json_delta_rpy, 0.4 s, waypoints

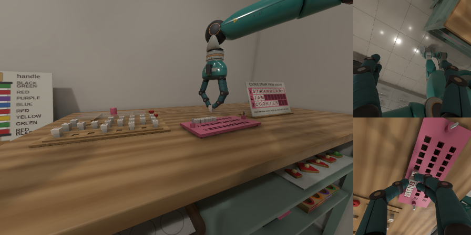R 376 -480 78, -2 1 -100, -100 -2 2, 11, tips 0 -15 145, 12 11 145, -12 15 147. L 289 332 257, 0 0 -100, 0 -100 0, 126, tips 0 75 145, 12 -74 147, -12 -74 147. Base. Head -46 14. Camera 163 -67 135, 68 -70 -24, -72 -70 0

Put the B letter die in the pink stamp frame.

{"right": {"position": {"x": -13.9, "y": -17.7, "z": -15.1}, "rotation": {"roll": -0.1, "pitch": 0.0, "yaw": 0.0}, "grip": 0.00, "thumb": {"thumb_x": 0.0, "thumb_y": 3.5, "thumb_z": -1.3}, "index": {"index_x": 0.0, "index_y": 0.1, "index_z": -0.6}, "middle": {"middle_x": 0.0, "middle_y": -4.7, "middle_z": -1.5}}, "left": {"position": {"x": -0.8, "y": -0.7, "z": 0.7}, "rotation": {"roll": 0.1, "pitch": -0.1, "yaw": 0.0}}, "base": {"forward": 0.2, "left": 0.1, "turn_left": 0.0}}
